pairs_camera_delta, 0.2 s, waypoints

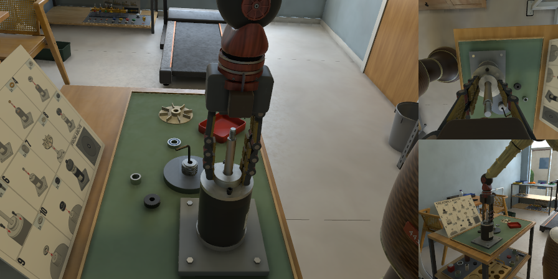R 32 48 612, -6 82 57, -100 -2 -8, 46. Base. Camera 568, 6 -82 -57

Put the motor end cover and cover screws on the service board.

position x=+0 y=-5 z=-4 grip=-9 | base forward=+0 left=+0 turn_left=+0.0
